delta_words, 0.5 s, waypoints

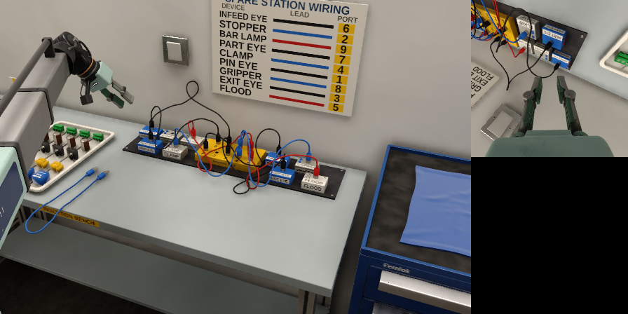R -323 584 1285, 54 78 32, -84 49 23, 28. Base. Camera 753, 1 52 86, 100 -1 0

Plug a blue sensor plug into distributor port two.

R left 21 down 2 near 73 tipnear 22 ccw 46 tipright 25 B500500500
